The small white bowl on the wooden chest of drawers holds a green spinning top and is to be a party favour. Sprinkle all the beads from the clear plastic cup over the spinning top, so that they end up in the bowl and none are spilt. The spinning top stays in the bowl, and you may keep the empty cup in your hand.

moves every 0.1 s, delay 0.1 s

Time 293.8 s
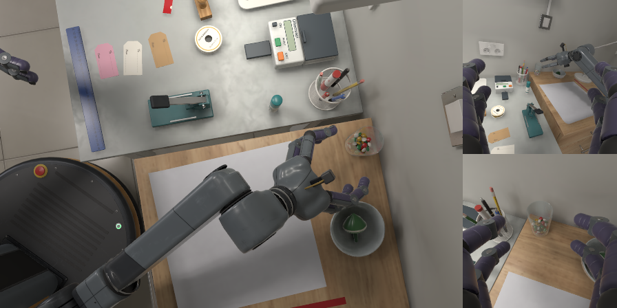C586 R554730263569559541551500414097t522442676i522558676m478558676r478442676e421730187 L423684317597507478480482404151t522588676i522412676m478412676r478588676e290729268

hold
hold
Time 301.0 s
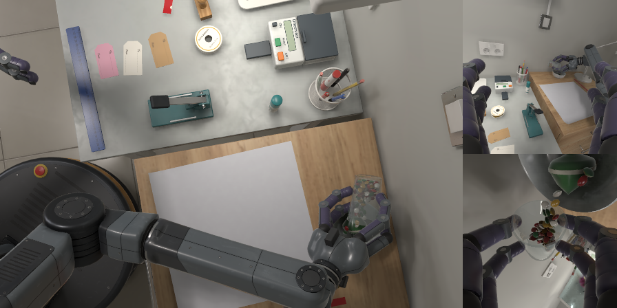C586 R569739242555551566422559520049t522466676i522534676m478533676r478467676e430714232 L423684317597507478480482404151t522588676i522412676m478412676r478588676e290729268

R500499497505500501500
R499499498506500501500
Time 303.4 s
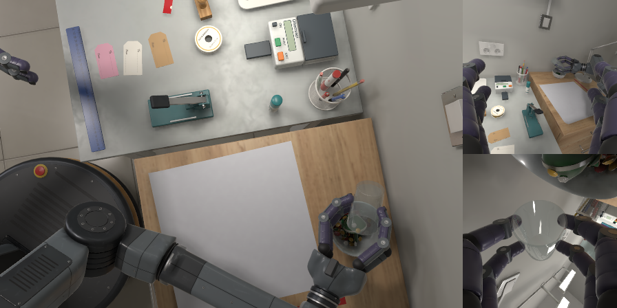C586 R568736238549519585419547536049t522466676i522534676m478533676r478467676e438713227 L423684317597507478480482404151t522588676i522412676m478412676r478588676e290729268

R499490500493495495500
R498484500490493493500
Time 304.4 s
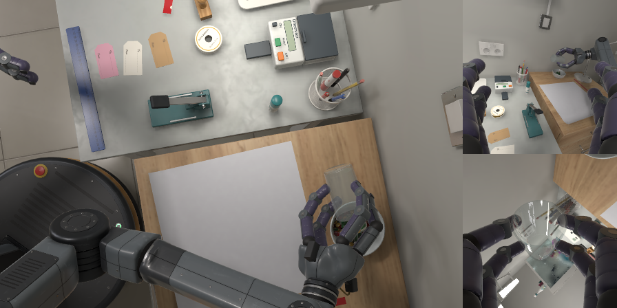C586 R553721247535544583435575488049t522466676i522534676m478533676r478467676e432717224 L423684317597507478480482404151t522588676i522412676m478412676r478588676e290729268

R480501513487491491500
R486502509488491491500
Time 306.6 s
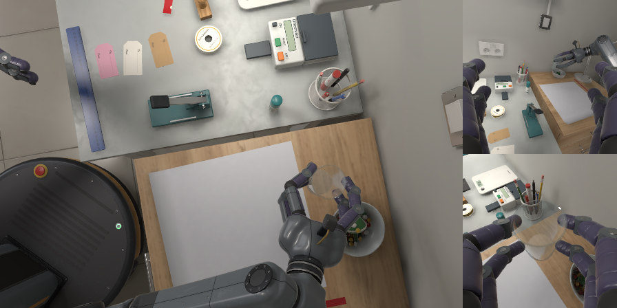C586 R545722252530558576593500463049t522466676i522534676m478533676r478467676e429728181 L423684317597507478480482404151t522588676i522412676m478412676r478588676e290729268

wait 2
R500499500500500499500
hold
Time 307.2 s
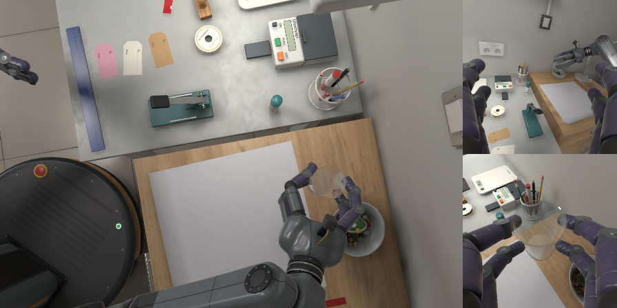C586 R545721252530557576593499463049t522466676i522534676m478533676r478467676e429728181 L423684317597507478480482404151t522588676i522412676m478412676r478588676e290729268

hold
hold
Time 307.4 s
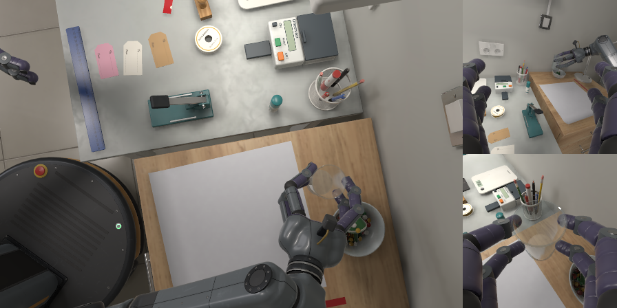C586 R545721252530557576593499463049t522466676i522534676m478533676r478467676e429728181 L423684317597507478480482404151t522588676i522412676m478412676r478588676e290729268

hold
hold
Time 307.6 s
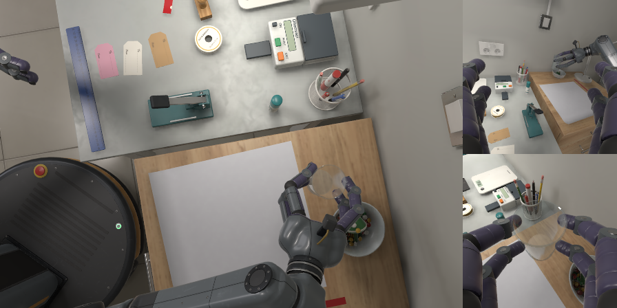C586 R545721252530557576593499463049t522466676i522534676m478533676r478467676e429728181 L423684317597507478480482404151t522588676i522412676m478412676r478588676e290729268

hold
hold
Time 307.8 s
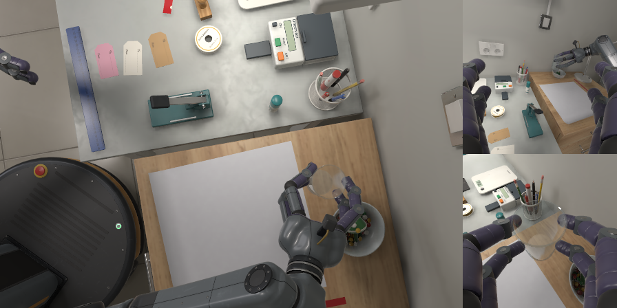C586 R545721252530557576593499463049t522466676i522534676m478533676r478467676e429728181 L423684317597507478480482404151t522588676i522412676m478412676r478588676e290729268

done
